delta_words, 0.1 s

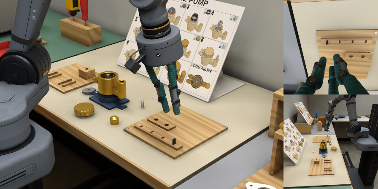R 72 523 989, 20 98 7, -97 19 12, 20. Camera 633, 0 44 90, 100 1 0

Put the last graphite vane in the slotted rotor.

R right 7 down 24 near 13 tipnear 2 cw 7 tipleft 8
